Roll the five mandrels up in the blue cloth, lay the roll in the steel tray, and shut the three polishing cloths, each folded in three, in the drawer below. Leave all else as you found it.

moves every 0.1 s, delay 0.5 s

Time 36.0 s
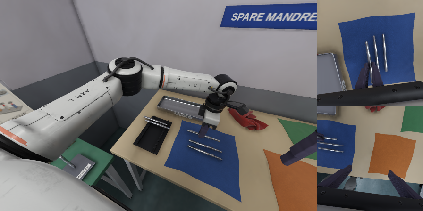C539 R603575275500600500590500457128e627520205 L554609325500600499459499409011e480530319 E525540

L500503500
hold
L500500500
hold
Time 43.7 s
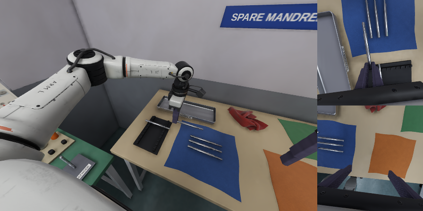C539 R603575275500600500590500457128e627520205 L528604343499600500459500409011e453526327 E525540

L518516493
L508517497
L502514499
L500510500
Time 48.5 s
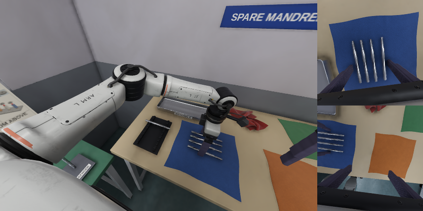C539 R603575275500600500590500457128e627520205 L553616321500600500459500409118e479533319 E525540

L501500503
L501500502500500500497
L501500501
L501500501500500500497
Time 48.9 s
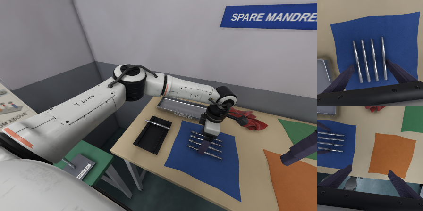C539 R603575275500600500590500457128e627520205 L553616322500600500459500409112e480533319 E525540

hold
L500500500500500500497
hold
L500500500500500500497
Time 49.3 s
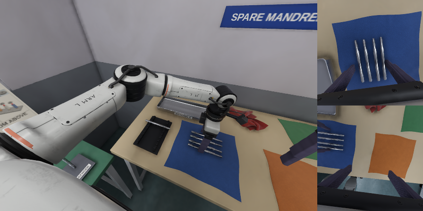C539 R603575275500600500590500457128e627520205 L554616323500600500459500409106e480533319 E525540

hold
L500500500500500500497
hold
L500500500500500500497
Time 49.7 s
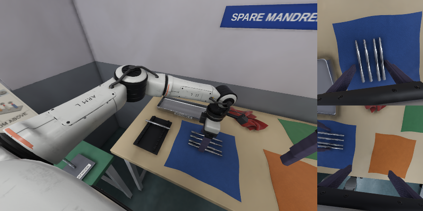C539 R603575275500600500590500457128e627520205 L554616323500600500459500409100e480533319 E525540

hold
L500500500500500500497
hold
L500501500500500500497
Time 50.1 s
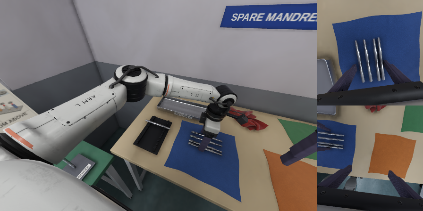C539 R603575275500600500590500457128e627520205 L554616323500600500459500409094e480533319 E525540

hold
L501501501500500500497
L501501502
L501500502500500500497
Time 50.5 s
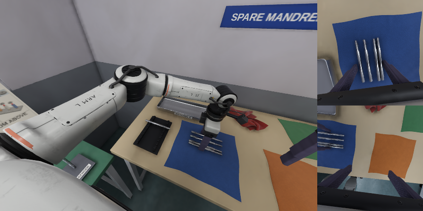C539 R603575275500600500590500457128e627520205 L554616323500600500459500409088e480533319 E525540

hold
L501500501500500500497
L501500502
L500500502500500500497
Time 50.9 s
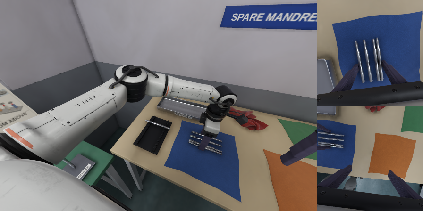C539 R603575275500600500590500457128e627520205 L554616324500600500459500409082e481534319 E525540

hold
L500500501500500500497
L501500501
L501500501500500500497
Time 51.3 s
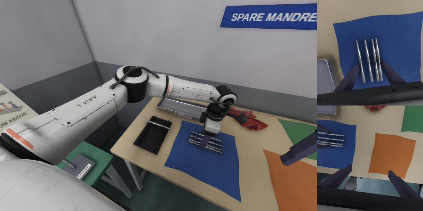C539 R603575275500600500590500457128e627520205 L555616324500600500459500409076e481534319 E525540

hold
L500500500500500500497
hold
L500500500500500500497
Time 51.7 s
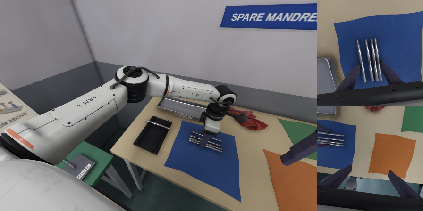C539 R603575275500600500590500457128e627520205 L555616325500600500459500409070e481534318 E525540

hold
L500500501500500500497
hold
L500500500500499500497
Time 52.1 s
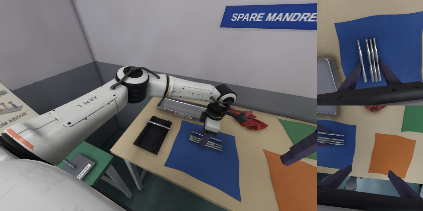C539 R603575275500600500590500457128e627520205 L555616325500600500459500409064e481534318 E525540

hold
L500500500500500500497
hold
L500500500500500500497
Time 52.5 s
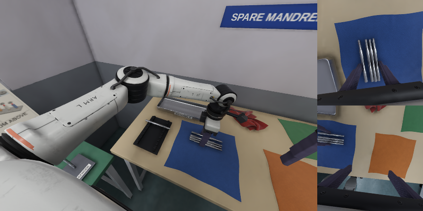C539 R603575275500600500590500457128e627520205 L555616325500600500459500409058e481534318 E525540

hold
L500500500500500500497
hold
L500500500500500500497
